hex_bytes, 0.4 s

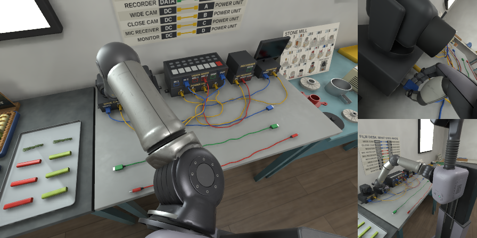R -175 600 544, -7 97 25, 95 -1 30, 16, tips 14 25 104, 20 54 105, 5 53 105, -8 36 46. Base. Head -77 53. Camera 630, 0 80 60, 100 0 0

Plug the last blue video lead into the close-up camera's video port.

8557F3817800800800FDF800800800800800800800800800800800800800800800800800
